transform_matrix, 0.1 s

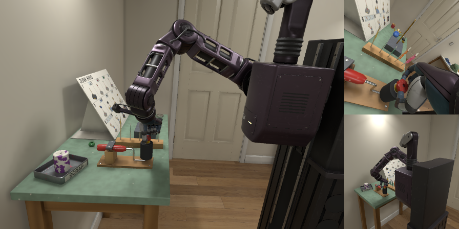R 439 -39 93, 0 0 -100, -21 -98 0, 11, tips 10 23 91, 17 56 92, 5 38 53, -8 36 47, -19 35 42. Base. Camera 338 602 400, 3 -95 -30, -100 -5 7
matrix: 0.977 -0.211 -0.001 0.439 -0.211 -0.977 0.001 -0.039 -0.002 -0.001 -1.000 0.093; gripper: 0.011; thumb: 0.010 0.023 0.091; index: 0.017 0.056 0.092; middle: 0.005 0.038 0.053; ring: -0.008 0.036 0.047; little: -0.019 0.035 0.042
base: 0.000 0.000 0.000

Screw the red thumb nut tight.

matrix: 0.977 -0.215 -0.002 0.438 -0.215 -0.977 0.002 -0.039 -0.002 -0.002 -1.000 0.093; gripper: 0.014; thumb: 0.009 0.020 0.090; index: 0.015 0.059 0.091; middle: 0.005 0.038 0.052; little: -0.018 0.035 0.042
